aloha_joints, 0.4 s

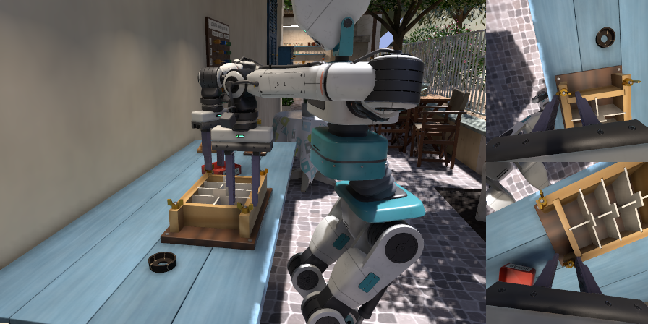R joints 101 4 -96 77 -78 88 -62, 463 40 100, 0 0 -100, 71 70 0, 41. L joints 122 71 -119 115 100 -88 116, 394 346 100, 0 0 -100, 97 -26 0, 42. Torso joints 286. Base. Camera 440 1127 403, -6 -96 -26, -100 6 -1
[2.135, 1.234, -2.068, 2.002, 1.749, -1.535, 2.028, 0.32, 1.759, 0.064, -1.670, 1.340, -1.363, 1.531, -1.083, 0.32, 0.286, 0.000, 0.000, 0.000]

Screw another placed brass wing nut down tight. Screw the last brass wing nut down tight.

[2.143, 1.281, -2.066, 2.008, 1.731, -1.558, 2.011, 0.33, 1.751, 0.053, -1.671, 1.280, -1.373, 1.533, -1.150, 0.33, 0.286, 0.000, 0.000, 0.000]
